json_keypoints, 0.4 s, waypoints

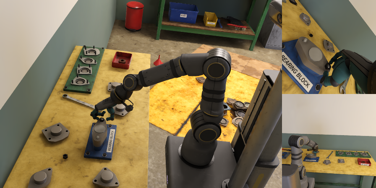R 457 -52 67, 2 -1 -100, 100 8 2, 15, tips 14 20 90, 14 59 91, 5 36 62. Base. Camera 350 812 836, -3 -81 -58, -99 -4 11
{"arm": {"points": [454.9, -51.8, 186.5, 439.6, -53.9, 66.2, 474.7, -51.0, 66.9], "thumb": [14.1, 19.7, 90.1], "index": [14.0, 58.7, 91.4], "middle": [5.5, 36.2, 62.2]}, "base": [0.0, 0.0, 0.000]}

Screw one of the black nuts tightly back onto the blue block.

{"arm": {"points": [459.4, -53.1, 187.5, 451.9, -64.7, 67.0, 472.3, -35.5, 68.2], "thumb": [14.2, 19.7, 90.1], "index": [14.0, 58.6, 91.3], "middle": [5.5, 36.4, 61.4]}, "base": [0.0, 0.1, 0.000]}
